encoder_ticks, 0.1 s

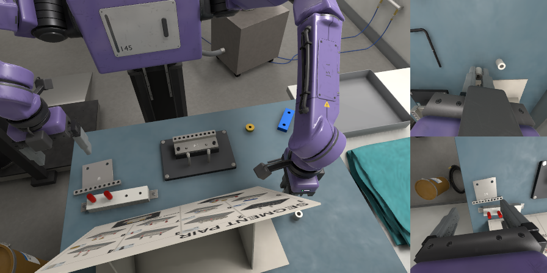R joints 145 50 43 116 -33 -91 73, 441 -223 1040, 0 1 -100, -5 100 1, 94. L joints 125 25 27 74 -21 -74 118, 605 279 949, 0 0 -100, 98 -19 0, 17. Torso joints 743. Base. Camera 817 40 1537, -57 10 -81, 21 98 -2
3694,2615,2540,3371,1667,1007,2878,94,3466,2331,2357,2888,1811,1204,3390,17,743,0,0,2048

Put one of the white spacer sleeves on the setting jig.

3695,2615,2540,3372,1668,1006,2879,94,3558,2362,2356,2931,1843,1128,3399,0,743,0,0,2048
